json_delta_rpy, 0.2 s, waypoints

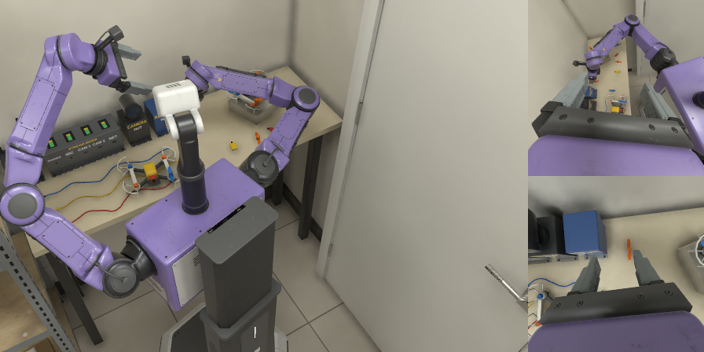R 505 -332 142, 52 -8 -85, -16 -99 0, 60. L 306 -62 512, -6 -78 -63, -86 36 -37, 94. Base. Camera -637 470 1318, 46 -48 -75, -71 -71 2

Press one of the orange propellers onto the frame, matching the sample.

{"right": {"position": {"x": 27.1, "y": -38.9, "z": -77.0}, "rotation": {"roll": -0.8, "pitch": -5.9, "yaw": -5.8}}, "left": {"position": {"x": 0.1, "y": 0.0, "z": -0.2}, "rotation": {"roll": 0.1, "pitch": 0.2, "yaw": -0.2}}, "base": {"forward": 0.6, "left": 0.0, "turn_left": 0.0}}
